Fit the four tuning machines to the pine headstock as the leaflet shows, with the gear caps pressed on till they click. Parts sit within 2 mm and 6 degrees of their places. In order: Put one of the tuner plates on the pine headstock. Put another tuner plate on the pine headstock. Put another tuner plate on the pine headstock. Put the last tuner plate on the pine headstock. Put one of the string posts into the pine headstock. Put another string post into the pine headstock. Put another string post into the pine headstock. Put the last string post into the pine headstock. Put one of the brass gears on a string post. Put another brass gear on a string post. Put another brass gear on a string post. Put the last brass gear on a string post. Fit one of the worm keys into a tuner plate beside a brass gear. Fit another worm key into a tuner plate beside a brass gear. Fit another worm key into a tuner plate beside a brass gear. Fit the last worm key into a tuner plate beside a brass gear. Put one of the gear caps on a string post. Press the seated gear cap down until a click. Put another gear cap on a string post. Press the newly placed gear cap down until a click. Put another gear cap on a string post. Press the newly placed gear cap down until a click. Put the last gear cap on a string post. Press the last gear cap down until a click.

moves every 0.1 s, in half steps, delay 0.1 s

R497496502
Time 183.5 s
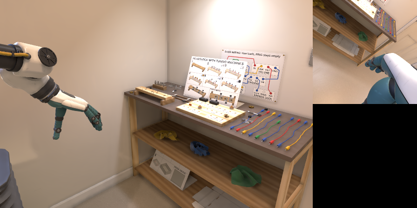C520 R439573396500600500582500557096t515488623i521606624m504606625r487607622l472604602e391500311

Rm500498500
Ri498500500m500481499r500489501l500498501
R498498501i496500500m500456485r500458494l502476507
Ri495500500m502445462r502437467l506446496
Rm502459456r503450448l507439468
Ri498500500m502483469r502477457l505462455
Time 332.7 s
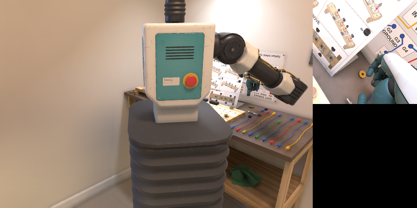C520 R640602559498600502535499594022t516521606i517573608m506544574r490540566l479539559e625562455

R550538560499460496500
R540538555499464496500
R534538547499468496500
R527542540500472497500
R515550529500478497500
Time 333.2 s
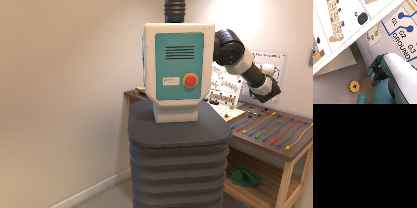C520 R652612572499600500507500600022t516521606i517573608m506544574r490540566l479539559e614564477

R504550518500486497500
R495530507
R496506501
hold
hold
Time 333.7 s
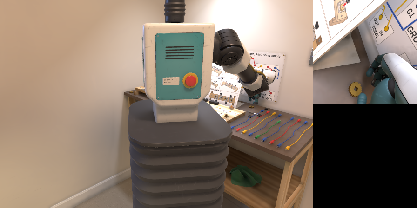C520 R654620574500600500501500600022t516521606i517573608m506544574r490540566l479539559e610562485

hold
hold
hold
R495494497
hold
hold
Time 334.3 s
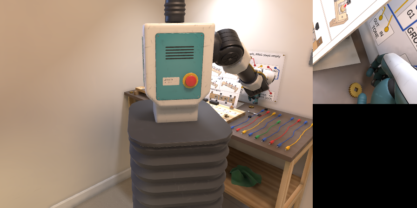C520 R653620574500600500501500600022t516521606i517573608m506544574r490540566l479539559e609563484

hold
R497512492502498499500
R497528490502496499500
R496536488
R498528494
R498522497
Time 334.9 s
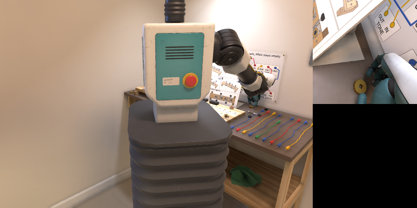C520 R653626573500600500499500600022t516521606i517573608m506544574r490540566l479539559e608563485

R496514498
R495506497
hold
hold
Rt501505500i500496500
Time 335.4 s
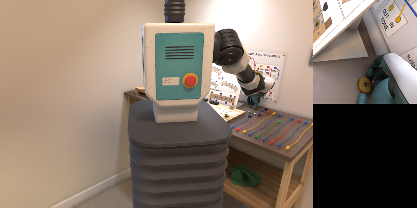C520 R653629573501600501499499600022t516521606i517572607m506544574r490540566l479539559e607562487

hold
Ri500495500
Ri501496501
Rt500502500i500496500
Rt500498500i500499500
Rt500501499i500498499m500500498r500500499l500500499
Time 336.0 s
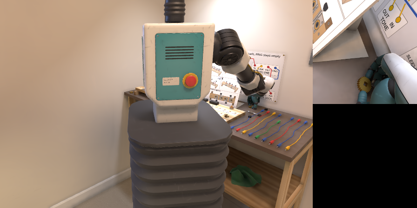C520 R653629574500600501499499600016t517525606i517567607m506544574r490540566l479539559e607562487

Rt500503499i500497499m500500497r500500497l501500497
Rm500500497
Rt501504499i501495499m500500497r500500497l501501497
Rm500500497r500500497l501500498
Rm500500497l500500498
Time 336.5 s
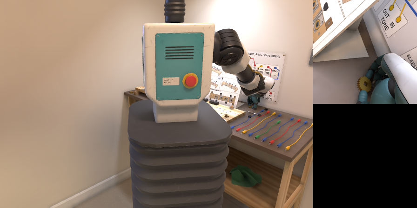C520 R653629573500600501499499600014t517526606i518566607m506544570r490540562l479540556e607562487

Rm500500497r500500497l500500498
hold
R498484491500498500500t500503499m500500497r500501497l500501498
R497460487500496500500
R502436473500488500500m500500497l500501498
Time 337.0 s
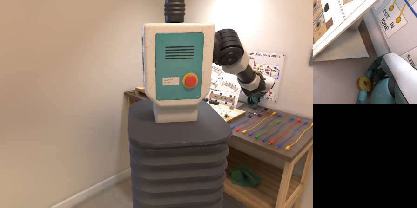C520 R653626573501600500498500600014t518526606i518567607m506544566r490541558l479540553e609564484

R502424450500476500500t499501499i500497499m500501499r500502499l500501499
R504426434500468500500i500496499m500501500r500502500l500500501
R503432429500464500500t500502499
R503440429500462503500i501495498
R502444432500462503500t500503499l500501499
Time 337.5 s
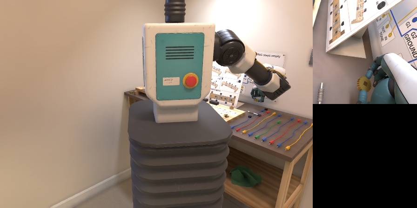C520 R654610558501600500472500596014t517526606i517567608m506545565r490543558l478541553e625558465

R503450439501466502500i501494498m500500499r499500499
R502458450500474500500
R501470466498482501500i501495498m500500498r500501498
R499484483
hold
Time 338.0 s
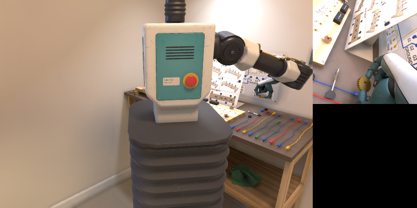C520 R655602548500600500453500588014t517526607i518566608m506545563r490543556l478542552e633546456

Rt499501499i500497499m500500501r500499501
Rm500500503r500499502l501499501
Rt500501499m500499504r500499503l501499502
Rr500499503l501499502
B501501500
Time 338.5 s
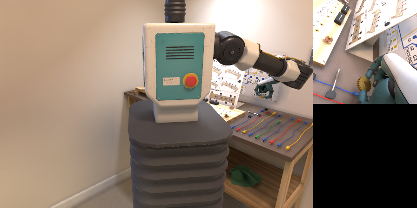C520 R655602548500600500453500588014t517526606i517567608m506544567r490542559l479541553e633546456

B503505499
B507512497
B512519495
B516525493
R491494502 B519530492
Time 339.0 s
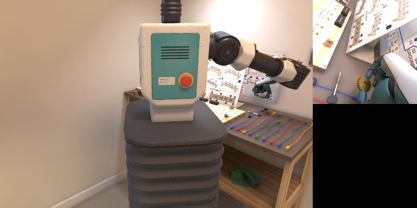C520 R650602550500600500454500589014t517526606i517567608m506544567r490541560l479540554e627545458

B523536490
B527541489
B530546487
B532550487
B535554486
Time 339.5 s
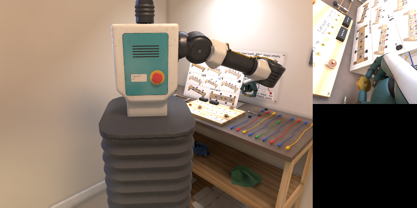C520 R632602556500600500458500591014t517526606i517567608m506544567r490541560l479540554e605546466

B538558485
B539561483
B540562483
B541562483
B542564483
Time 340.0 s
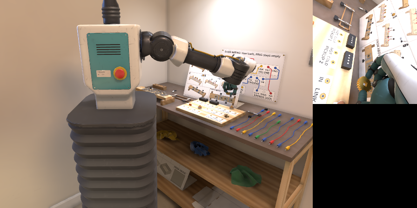C520 R606602567500600500464500593014t517526606i517567608m506544567r490541560l479540554e574546479

B541563483
B541563483
B540562483
B539560484
B538558484
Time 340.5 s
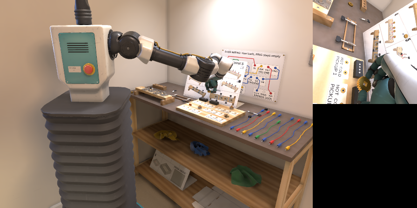C520 R581602580500600500469500595014t517526606i517567608m506544567r490541560l479540554e543546493

B535553486
B532550486
B529545488
B526541489
B523536490
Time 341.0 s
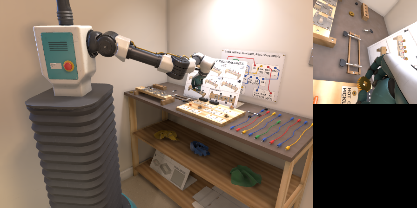C520 R561602591500600500474500597014t517526606i517567608m506544567r490541560l479540554e520546506

B520531491
B516524494
B512519495
B507512497
B504506498
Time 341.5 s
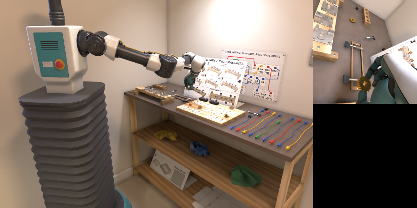C520 R552602597500600500476500597014t517526606i517567608m506544567r490541560l479540554e509546513

hold
hold
hold
hold
R469494506500492500500
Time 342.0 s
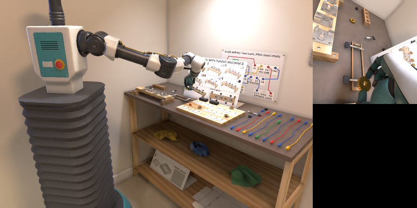C520 R552602596500600500476500597014t517526606i517567608m506544567r490541560l479540554e509546513

R443494512500482500500
R420494517500474500500
R406492520500468500500
R398492522500466500500
R393494523500466500500
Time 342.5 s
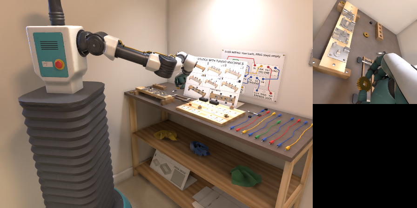C520 R533601601500600500455500589014t517526606i517567608m506544567r490541560l479540554e509546511

R396498523500466500500
R405504521500468500500
R431518516500476500500
R459528509500486500500
R482522504
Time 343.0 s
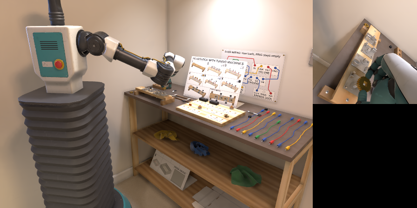C520 R514605606501600500436501576014t517526606i517567608m506544567r490541560l479540554e504557514

hold
hold
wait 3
R500498500
hold
hold
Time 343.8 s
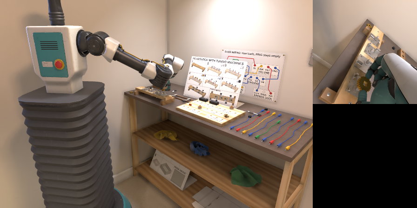C520 R513606606501600500435500576014t517526606i517567608m506544567r490541560l479540554e503558515

hold
R498508501501498502500
R501516502
R501518502
R500512500
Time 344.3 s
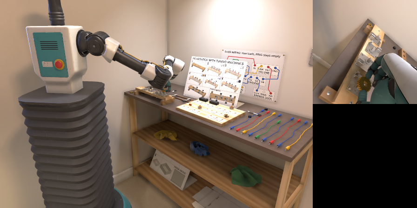C520 R514609606500600501434499576014t517526606i517567608m506544567r490541560l479540554e502561516

R497510500
R497506500
R497502500
hold
hold
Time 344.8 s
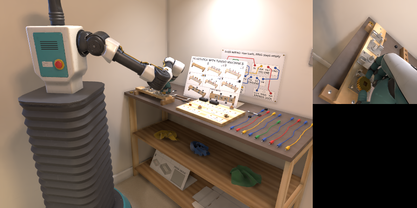C520 R514612606500600500434499576014t517526606i517567608m506544567r490541560l479540554e501562517

R497504500
R497510500
R497510500
R499508498t499500500i500497499m500500501l500500501
Ri500499500l500500501
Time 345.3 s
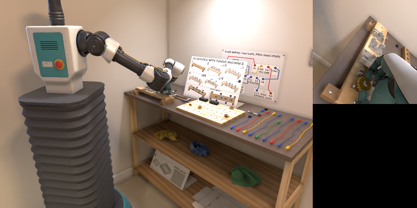C520 R514614606500600500434499576014t517526606i517567608m506544567r490541560l479540554e500564517

Rt500499500i500501500m500500499l500500499
Rt500497500i500503500m500500499l500500499
R497498500t500495501i500505500
Rt500496500
Rm500500503r500500502l500500502
